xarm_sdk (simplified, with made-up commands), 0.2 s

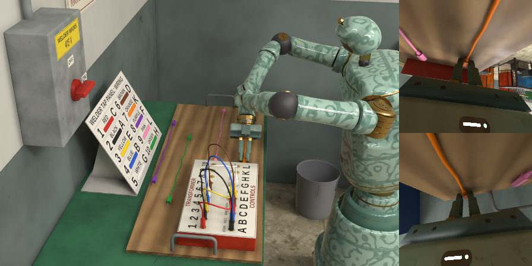R 542 -207 31, 1 -71 -71, 100 2 0, 14. L 537 199 32, -2 64 -76, -100 -2 1, 14. Base. Camera 499 1784 993, 11 -87 -48, -99 -13 1
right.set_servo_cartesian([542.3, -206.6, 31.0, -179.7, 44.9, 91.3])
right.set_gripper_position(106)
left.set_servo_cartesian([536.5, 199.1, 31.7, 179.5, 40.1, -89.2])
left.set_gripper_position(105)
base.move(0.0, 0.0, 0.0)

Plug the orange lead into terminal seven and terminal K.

right.set_servo_cartesian([542.0, -206.1, 31.8, -179.6, 44.7, 91.4])
right.set_gripper_position(0)
left.set_servo_cartesian([536.5, 198.6, 32.5, 179.6, 39.6, -89.1])
left.set_gripper_position(0)
base.move(0.0, -0.2, 0.0)
